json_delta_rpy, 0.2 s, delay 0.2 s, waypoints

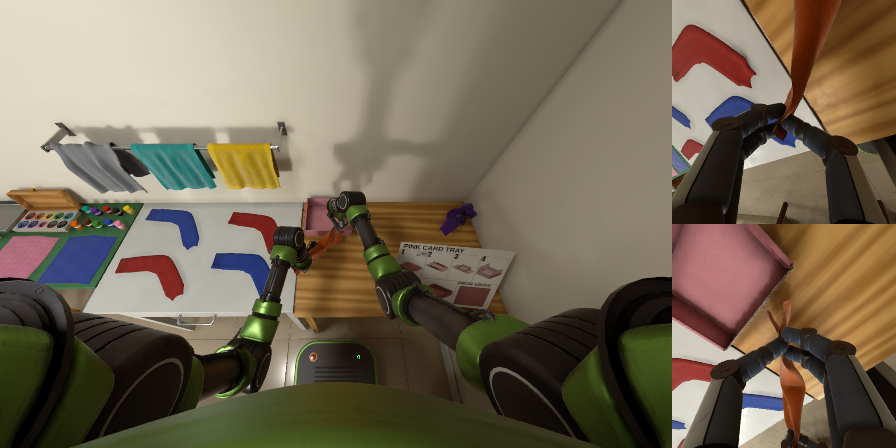R 633 -3 183, 0 0 -100, -68 -73 0, 0, tips 0 -5 141, 12 6 144, -12 6 144. L 457 159 169, 25 27 -93, -63 -68 -37, 0, tips 0 5 141, 12 -6 144, -12 -6 144. Base. Head 0 57. Camera 104 1 1019, 54 0 -84, 0 -100 0

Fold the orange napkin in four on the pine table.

{"right": {"position": {"x": 6.6, "y": 4.1, "z": 0.4}, "rotation": {"roll": 0.0, "pitch": 0.1, "yaw": -2.2}, "thumb": {"thumb_x": 0.0, "thumb_y": 11.8, "thumb_z": -6.1}, "index": {"index_x": 0.0, "index_y": -8.7, "index_z": -3.9}, "middle": {"middle_x": 0.0, "middle_y": -9.5, "middle_z": -4.2}}, "left": {"position": {"x": 12.7, "y": 11.8, "z": -0.4}, "rotation": {"roll": 1.7, "pitch": -1.1, "yaw": -2.5}, "thumb": {"thumb_x": 0.0, "thumb_y": -12.0, "thumb_z": -6.2}, "index": {"index_x": 0.0, "index_y": 8.6, "index_z": -4.3}, "middle": {"middle_x": 0.0, "middle_y": 9.7, "middle_z": -4.3}}, "base": {"forward": -0.1, "left": 0.0, "turn_left": 0.0}, "head": {"pan": 0.7, "tilt": 0.0}}
